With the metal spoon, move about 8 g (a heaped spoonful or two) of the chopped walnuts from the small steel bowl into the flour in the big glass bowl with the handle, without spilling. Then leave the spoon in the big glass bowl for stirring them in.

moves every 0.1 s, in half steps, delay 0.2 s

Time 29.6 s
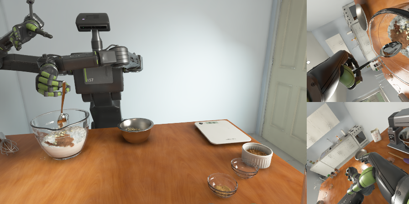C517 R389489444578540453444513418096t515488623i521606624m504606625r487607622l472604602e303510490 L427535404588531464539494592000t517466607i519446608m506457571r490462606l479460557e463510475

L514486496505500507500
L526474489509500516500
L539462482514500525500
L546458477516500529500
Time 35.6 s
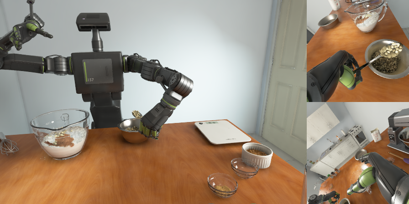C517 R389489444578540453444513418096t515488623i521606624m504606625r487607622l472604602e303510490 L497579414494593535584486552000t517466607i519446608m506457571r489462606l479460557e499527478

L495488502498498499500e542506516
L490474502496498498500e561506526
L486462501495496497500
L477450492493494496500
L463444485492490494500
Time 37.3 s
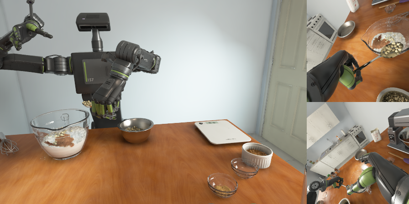C517 R389489444578540453444513418096t515488623i521606624m504606625r487607622l472604602e303510490 L460555398500598519564485576000t517466607i519446608m506457571r489462606l479460557e496518477

L454488489490490485500
L468488496486494479500
L482488504482498474500
L491490509479498471500
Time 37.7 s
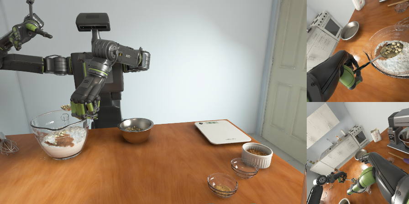C517 R389489444578540453444513418096t515488623i521606624m504606625r487607622l472604602e303510490 L446553393508599513554485583000t517466607i519446608m506457571r489462606l479460557e485513475

L493488510479500471500
L486488513480500469500
L483488514480500469500
L483484516480500469500
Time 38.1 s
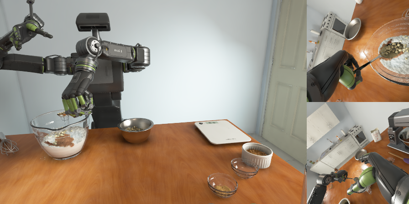C517 R389489444578540453444513418096t515488623i521606624m504606625r487607622l472604602e303510490 L444551393526596501550486585000t517466607i519446608m506457571r489462606l479460557e487510476

L483478514480500469500
L483476516481500467500
L483474516481500467500e465466506
L479474518480500469500e463470505
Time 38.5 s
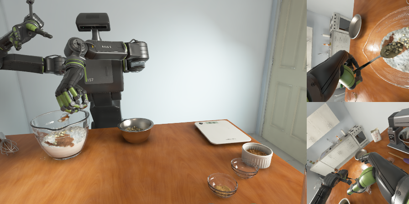C517 R389489444578540453444513418096t515488623i521606624m504606625r487607622l472604602e303510490 L441547396551585485546487588000t517466607i519446608m506457571r489462606l479460557e482504477

L476474519480500469500e462486502
L476478519480500469500e463506496
L473480520480500469500e463518494
L471484521480500469500e461526493
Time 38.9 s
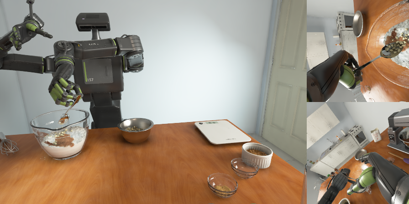C517 R389489444578540453444513418096t515488623i521606624m504606625r487607622l472604602e303510490 L437542398567570475544489589000t517466607i519446608m506457571r489462606l479460557e477499477

L470486522480500469500e459530492
L472486523482500470500e458528493
L473488522484498471500e458524498
L482492517486498479500e467520498
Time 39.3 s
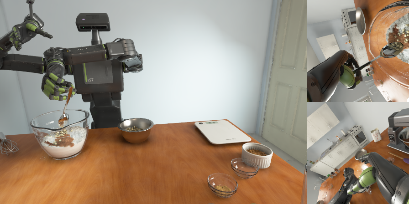C517 R389489444578540453444513418096t515488623i521606624m504606625r487607622l472604602e303510490 L431538402581548466542493591000t517466607i519446608m506457571r489462606l479460557e469504476

L492494511491500488500e483516498
L504502502499500497500e499518497
L514508494505500507500e512520495
L528518486509500516500e529528493
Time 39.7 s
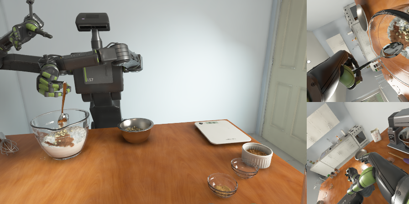C517 R389489444578540453444513418096t515488623i521606624m504606625r487607622l472604602e303509490 L427535405588530463540496591000t517466607i519446608m506457571r489462606l479460557e464509475

L537528481515500524500e540538492
L541536479519500528500
L538540480520500531500
L535542482516502529500
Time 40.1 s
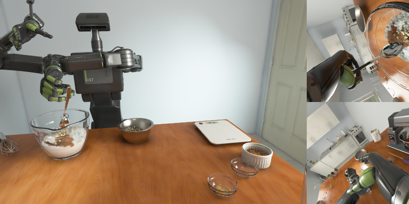C517 R389489444578540453444513418096t515488623i521606624m504606625r487607622l472604602e303510490 L432541401583545466541493591000t517466607i519446608m506457571r489462606l479460557e472516474

L530542487515502526500
L524536490514500521500
L518528492509500516500
L511516497506500510500r500499500
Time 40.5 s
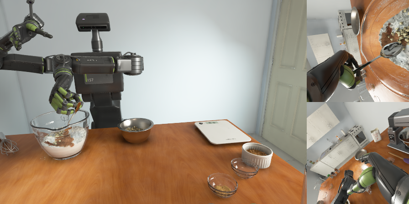C517 R389489444578540453444513418096t515488623i521606624m504606625r487607622l472604602e303510490 L439552397571565473543490590000t517466607i519446608m506457571r489462606l479460557e479521473

L506504501r500499499
L501498503499500502500r500498499
Lr500499500
hold
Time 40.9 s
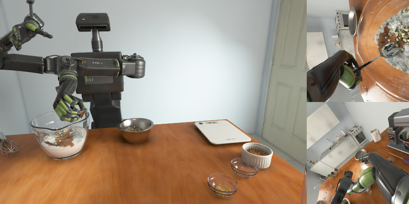C517 R389489444578540453444513418096t515488623i521606624m504606625r487607622l472604602e303510490 L440555396567570476544488589000t517466607i519446608m506457571r489462606l479460557e481523474

Lr500500501
hold
hold
hold
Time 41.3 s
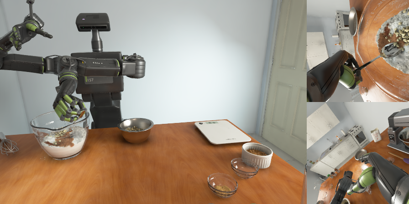C517 R389489444578540453444513418096t515488623i521606624m504606625r487607622l472604602e303510490 L440555396567570476544489589000t517466607i519446608m506457571r489461606l479460557e481523474

hold
hold
hold
hold
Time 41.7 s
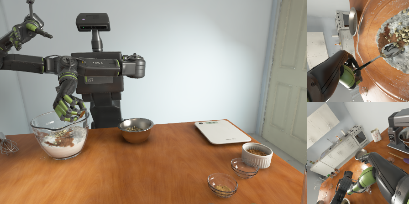C517 R389489444578540453444513418096t515488623i521606624m504606625r487607622l472604602e303510490 L440555396567570476544489589000t517466607i519446608m506457571r489462606l479460557e481523474

hold
hold
hold
hold
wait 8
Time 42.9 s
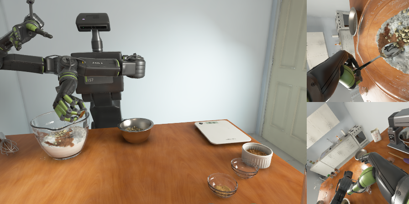C517 R389489444578540453444513418096t515488623i521606624m504606625r487607622l472604602e303510490 L440555396567570476544489589000t517466607i519446608m506457571r489462606l479460557e481523474

hold
hold
hold
hold
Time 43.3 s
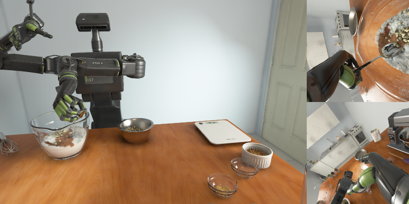C517 R389489444578540453444513418096t515488623i521606624m504606625r487607622l472604602e303510490 L440555396567570476544489589000t517466607i519446608m506457571r489462606l479460557e481523474

hold
hold
hold
hold
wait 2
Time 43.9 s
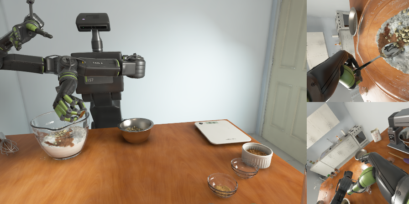C517 R389489444578540453444513418096t515488623i521606624m504606625r487607622l472604602e303510490 L440555396567570476544489589000t517466607i519446608m506457571r489462606l479460557e481523474

hold
hold
hold
hold
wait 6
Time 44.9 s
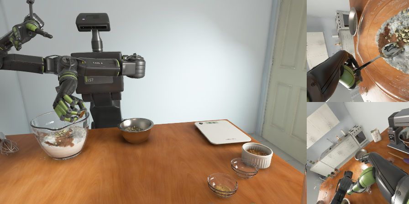C517 R389489444578540453444513418096t515488623i521606624m504606625r487607622l472604602e303510490 L440555396567570476544489589000t517466607i519446608m506457571r489462606l479460557e481523474

Lt500497499i500503499
Lt500499500i500501500
Lt500501500i500499500m501500500r499500500
Lt500504501i500496500
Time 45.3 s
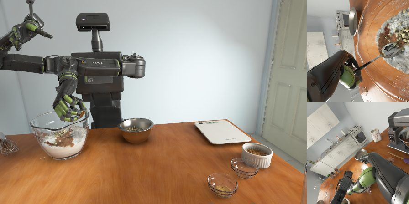C517 R389489444578540453444513418096t515488623i521606624m504606625r487607622l472604602e303510490 L440555396567570476544489589000t517466607i519446608m506457571r489462606l479460557e481523474

Lt500506501i499493500r498501498
Lt499515500i497481500m501500501r497504481l500500501
Lt499512500i497483500m501500502r498502471l500501502
Lm502500502r499498474
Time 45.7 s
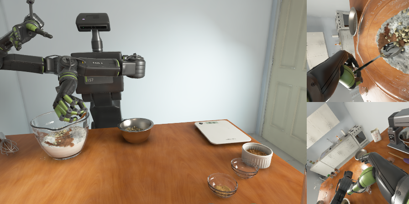C517 R389489444578540453444513418096t515488623i521606624m504606625r487607622l472604602e303510490 L440555396567570476544489589008t517471608i518440608m507457571r489463604l479460557e481523474

Lt500502499m502500502r500496483
Li500499500
hold
Lr499498496
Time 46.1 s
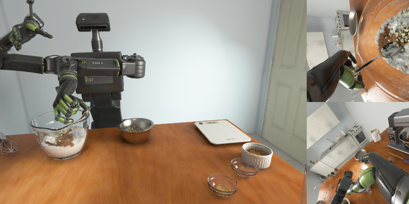C517 R389489444578540453444513418096t515488623i521606624m504606625r487607622l472604602e303510490 L440555396567570476544489589026t516482607i516425608m509457574r487463572l479461559e481523474

Lm501499501r499498496
L501494503
L497490505l501500501
L492482507m501500500r499499498
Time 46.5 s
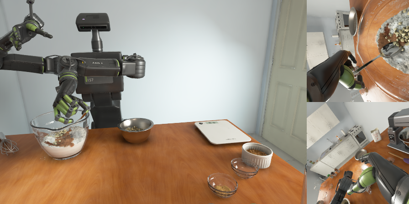C517 R389489444578540453444513418096t515488623i521606624m504606625r487607622l472604602e303510490 L440555396567570476544489589026t516481607i516425608m509457574r487461569l478461559e481523474

L485474508r498499499
L481466510m502500500
L484458512499502502500r498499499e490468502
L513442514494508508500r498499499e536466506
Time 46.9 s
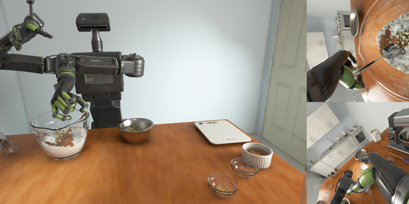C517 R389489444578540453444513418096t515488623i521606624m504606625r487607622l472604602e303510490 L438552397567570476544489589026t516481607i516425608m510457574r487461568l478461559e479521473

L544428515488516514500m503500500e581472514
L562426515487520520500r497499499
L568430514486520522500
L566432513486522522500m504499500r497499499
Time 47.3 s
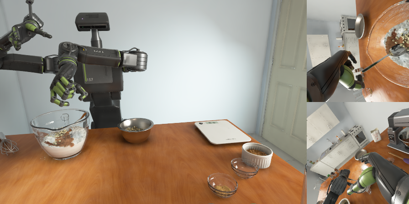C517 R389489444578540453444513418096t515488623i521606624m504606625r487607622l472604602e303510489 L441538399559573466552498586026t516481607i516425608m510457574r486462568l478461559e492514476

L563444513485524524500r497499499l501500501
L557456512483524523500m505499501r497499500
L550470513484522521500m505499501r496498500
L529484509491514513500r497498500l502500501
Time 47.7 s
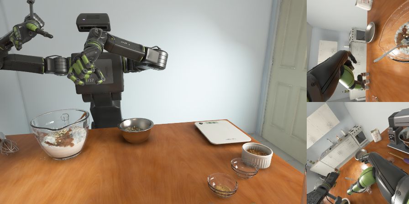C517 R389489444578540453444513418096t515488623i521606624m504606625r487607622l472604602e303510490 L454525401539577449564517575025t516481607i516425608m510458573r485462567l476461559e513517485

hold
hold
Lm505499500r497498499
Lr497498500
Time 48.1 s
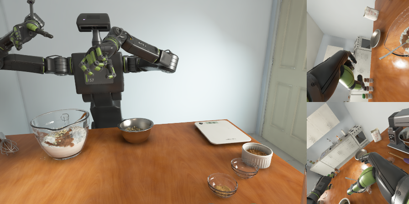C517 R389489444578540453444513418096t515488623i521606624m504606625r487607622l472604602e303510490 L459522402528576441568527568025t516481607i516425608m510458574r484463567l476460558e519519488

hold
L504498505r497498499l502500501
Lr497498500
hold
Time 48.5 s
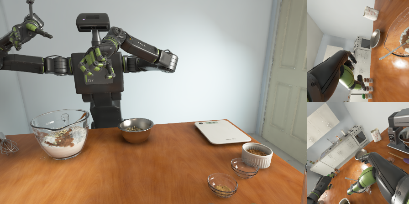C517 R389489444578540453444513418096t515488623i521606624m504606625r487607622l472604602e303510490 L459522401528576442568527568025t516481607i516425608m510458574r484463566l476460558e519519488

Ll502500501
hold
hold
hold
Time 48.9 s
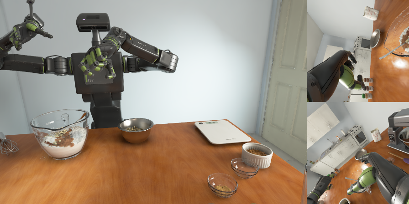C517 R389489444578540453444513418096t515488623i521606624m504606625r487607622l472604602e303510490 L459522402528576442568527568025t516481607i516425608m510458573r484463566l476460558e519519488

hold
hold
hold
hold
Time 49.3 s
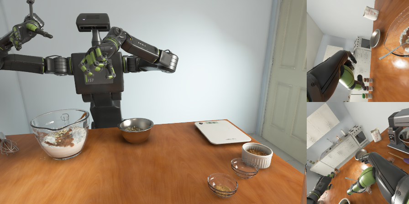C517 R389489444578540453444513418096t515488623i521606624m504606625r487607622l472604602e303510490 L459522402528576442568527568025t516481607i516425608m510458573r484463566l476460558e519519488

done
